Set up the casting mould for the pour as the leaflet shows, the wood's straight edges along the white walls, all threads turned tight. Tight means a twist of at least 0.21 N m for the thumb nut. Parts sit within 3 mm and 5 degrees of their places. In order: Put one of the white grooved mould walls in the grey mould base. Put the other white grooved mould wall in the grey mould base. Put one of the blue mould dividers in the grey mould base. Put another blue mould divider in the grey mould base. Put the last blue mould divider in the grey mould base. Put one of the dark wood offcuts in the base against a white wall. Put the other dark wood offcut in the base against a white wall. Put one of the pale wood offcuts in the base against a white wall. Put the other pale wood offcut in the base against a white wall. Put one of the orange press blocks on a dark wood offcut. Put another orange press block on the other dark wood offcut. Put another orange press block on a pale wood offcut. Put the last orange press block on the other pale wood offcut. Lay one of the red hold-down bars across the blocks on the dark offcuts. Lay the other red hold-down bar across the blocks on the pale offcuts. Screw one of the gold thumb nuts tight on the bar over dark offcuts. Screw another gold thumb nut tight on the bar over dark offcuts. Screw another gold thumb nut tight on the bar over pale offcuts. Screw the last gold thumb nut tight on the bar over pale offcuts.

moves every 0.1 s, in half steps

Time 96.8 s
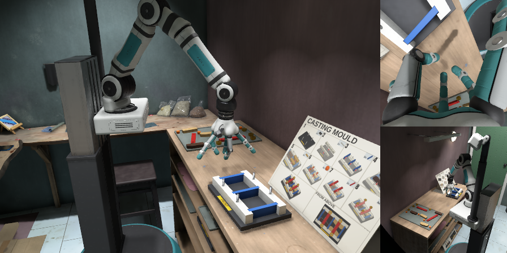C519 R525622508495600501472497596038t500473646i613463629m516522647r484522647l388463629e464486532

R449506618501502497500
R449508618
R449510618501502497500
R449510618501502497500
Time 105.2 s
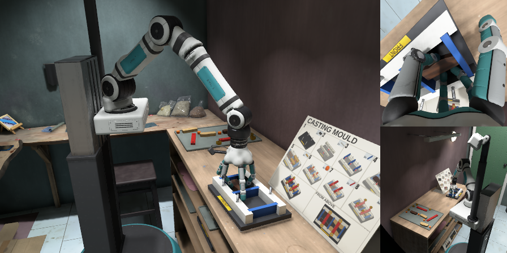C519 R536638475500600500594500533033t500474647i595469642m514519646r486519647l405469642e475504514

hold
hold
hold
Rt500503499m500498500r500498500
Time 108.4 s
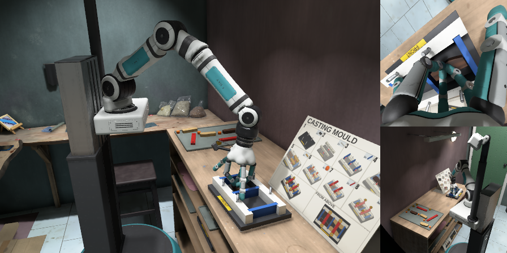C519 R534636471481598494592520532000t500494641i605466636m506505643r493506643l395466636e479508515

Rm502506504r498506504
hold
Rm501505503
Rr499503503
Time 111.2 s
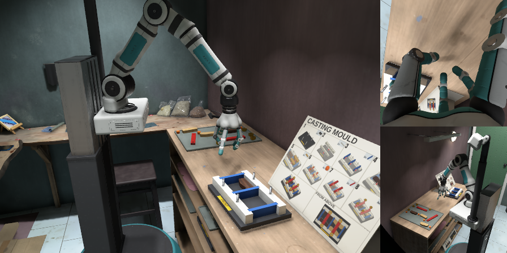C519 R535624533500600499599500486041t500471647i613463629m517523647r483523646l388463630e467486543

R500502630503544501500
R504504630503546501500
R508504629502548499500
R512506629502548499500
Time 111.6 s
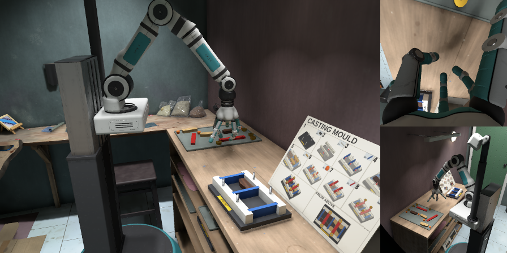C519 R537624562500600499588500453042t500471647i613463629m517523647r483523646l388463630e468486555

R514506629502546499500
R516508628502546499500
R520510627502546499500
R524512625502544499500
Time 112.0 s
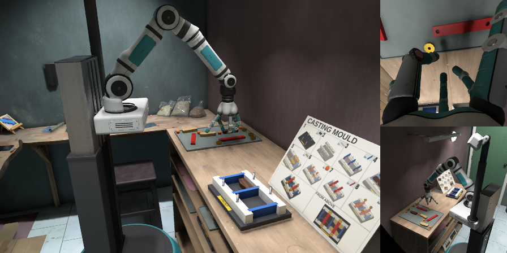C519 R541627590500600499566499425042t500471647i613463629m517523647r483523646l388463630e472491568

R526512627504542499500
R528514626504540499500
R528518621502536499500
R531522616502532499500
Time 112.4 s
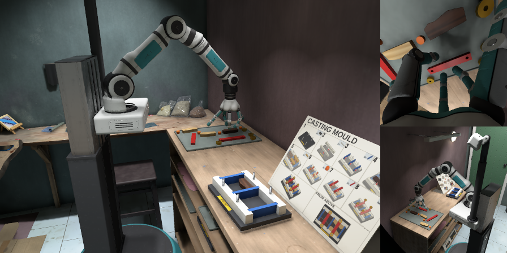C519 R547630615500600499545499410042t500471647i613463629m517523647r483523646l388463630e477501581

R530526608502528499500
R524532580502520499500
R516534552502510499500
R508520523
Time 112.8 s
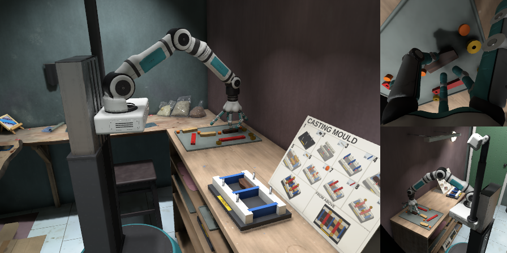C519 R553638634499600499530499405042t500471647i613463629m517523647r483523646l388463630e483514591

hold
hold
hold
hold
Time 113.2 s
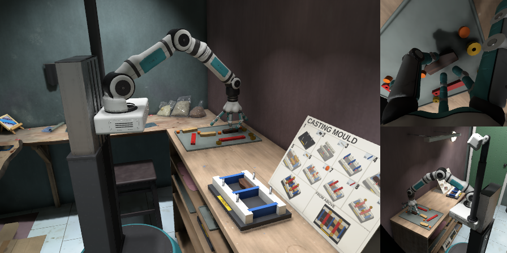C519 R553638634500600500530500405042t500471647i613463629m517523647r483523646l388463630e483515592

hold
R499498496
hold
R499498496
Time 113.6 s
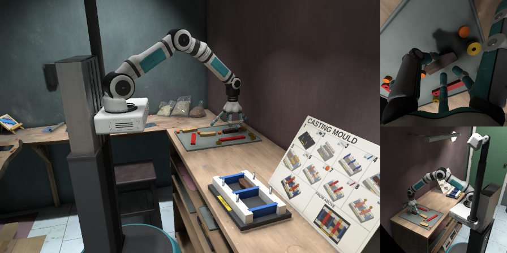C519 R553638634500600500530500405042t500471647i613463629m517523647r483523646l388463630e483515591

hold
hold
hold
R497500499
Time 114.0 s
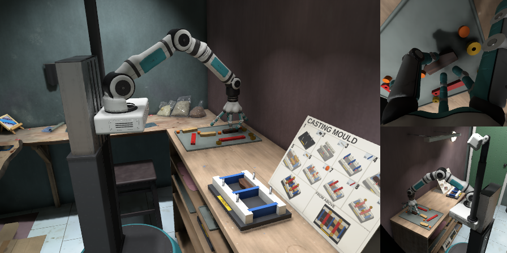C519 R553638634500600500530500405042t500471647i613463629m517523647r483523646l388463630e483515591

R497506499502502499500
R497518499
R499524498
R499514498
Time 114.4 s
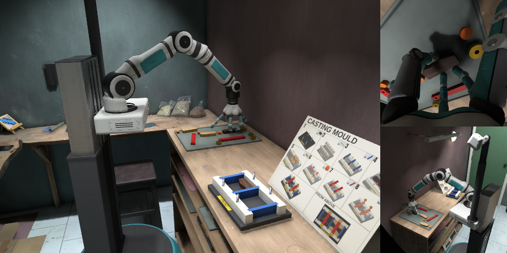C519 R553642634500600500529500404042t500471647i613463629m517523647r483523646l388463630e484517592

hold
R497498497
Rt500502500m499499500r501499500
Rt500505500m497496500r503496500
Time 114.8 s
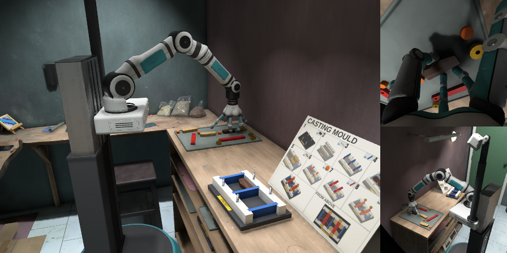C519 R553643634500600500529500404040t500472647i613463629m517523647r484522646l388463630e484517592

Rt500505500
Rt500505500m497496500r503496500
Rt500502499m499499499r501499499
Rt500505497i498501501m498497498r502497498l501501501
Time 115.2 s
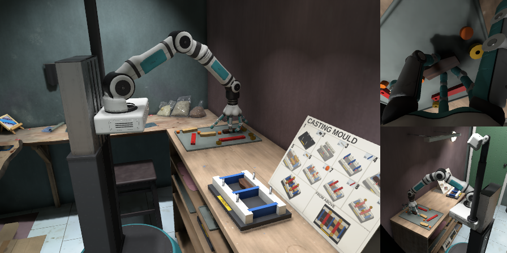C519 R553643634500600500529500404035t500475647i613463629m515521647r485521647l388463630e484517592

Rt500506497i495502504m498496498r502496498l505502504
Ri494502505l506502505
Ri494502505l506502505
Ri494502505l506502505
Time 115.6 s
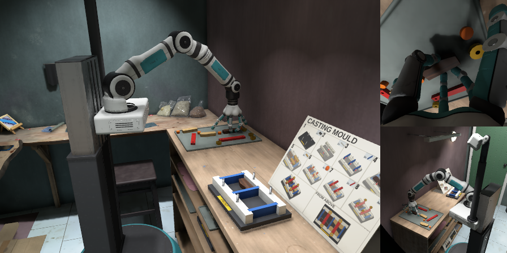C519 R553643634500600500529500404034t500476647i606466635m514521647r486520646l394466635e484517592

Ri494502505m498495498r502496498l506502505
R499492496i494502504l506502504
R497468484i494502504
R494444466
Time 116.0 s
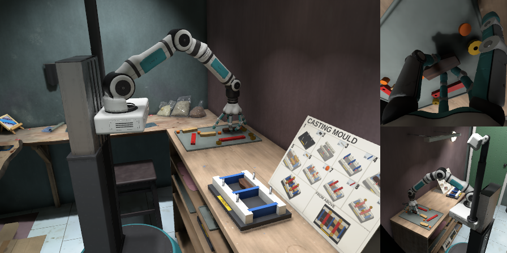C519 R553638632500600501529500404034t500476647i599468640m514520646r486520646l401468640e483515591

R492438429500506500500i496501502l503501502
R490446393498514501500l504501502
R489456374500522500500
R488466371500530500500
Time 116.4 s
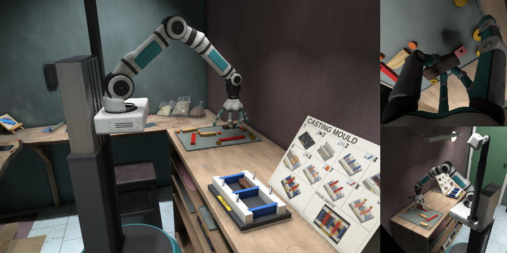C519 R551628609501600501517501401034t500476647i595469642m514520646r486520646l405469642e478501579

R487472369498534501500
R487476369498536501500
R486480367500538500500
R486484367500540500500
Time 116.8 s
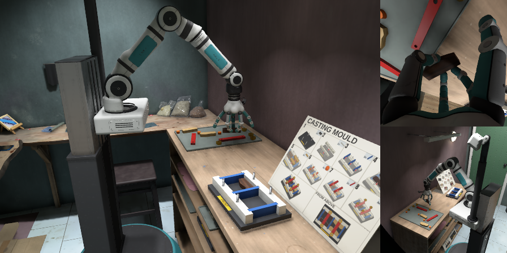C519 R548624584501600501493501400034t500476647i595469642m514520646r486520646l405469642e474492565

R486486367498540501500
R486488367498542501500
R487490369498544501500
R486490367498544501500
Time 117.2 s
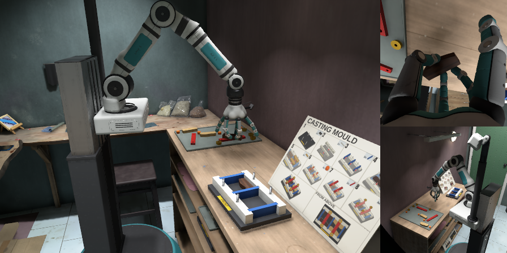C519 R545621551500600500457501410034t500476647i595469642m514520646r486520646l405469642e470488553

R486492367498544501500
R486494367500544500500r501496499
R486496367500542500500
R486498367498542501500
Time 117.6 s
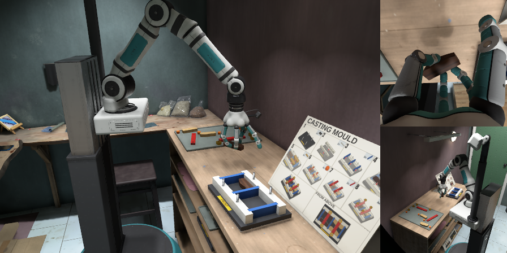C519 R541620522501600501430501429034t500476647i595469642m514520646r486520647l405469642e469488541

R487500369498540501500
R487502369498538501500
R487504369498536501500
R487506369498534501500
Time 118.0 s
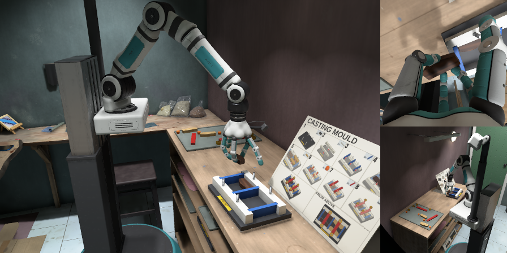C519 R539621496500600501414500449034t500476647i595469642m514520646r486520647l405469642e469491528

R487512373498530501500
R488518383498526501500
R492528412499518498500
R494532443
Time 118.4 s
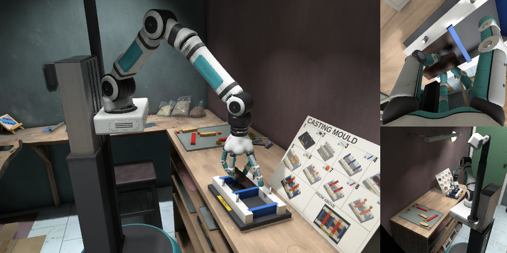C519 R536626470500600501406501467034t500476647i595469642m514520646r486520647l405469642e471498516

R497520473
R498504494498500501500
hold
hold
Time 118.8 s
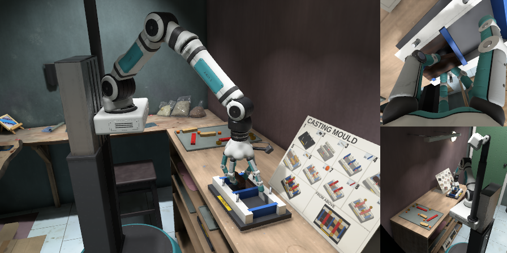C519 R536628468500600501406500467034t500476647i595469642m514520646r486520647l405469642e472501513

hold
hold
R499498503
R498498505m499495499r501495498
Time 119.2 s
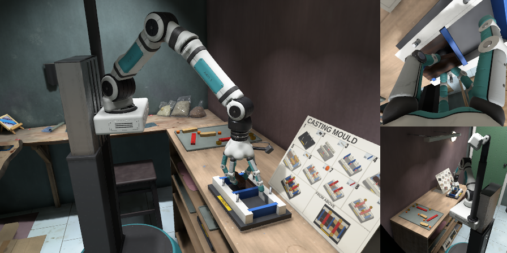C519 R536628468500600500406500467034t500476647i595469642m514520646r486520647l405469642e472501513

hold
hold
hold
R498500501500498500500
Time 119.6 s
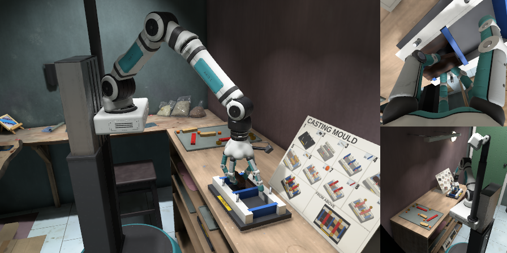C519 R536628468500600500406500467034t500475647i595469642m514520647r485520646l405469642e471501514

R497502499500496500500
R497510499
R498516501
R499518503
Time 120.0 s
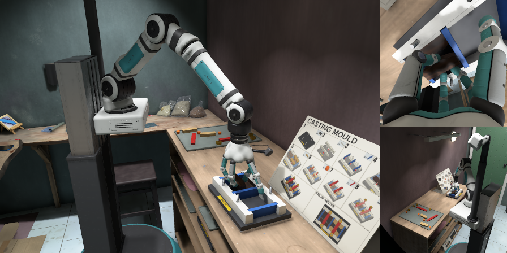C519 R536631468500600501406500466034t500475647i595469642m514520647r485520646l405469642e472502513

R499518503
R498520501
R498518501
R498510501
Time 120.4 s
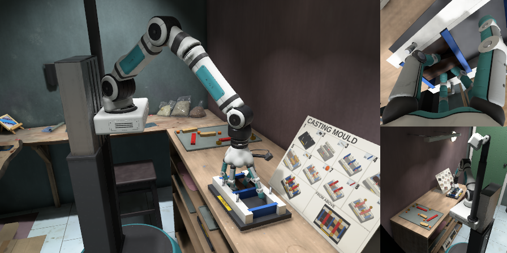C519 R536635468500600500406500465033t500476646i595469642m514520647r485520646l405469642e474504512

hold
hold
R498498501
hold
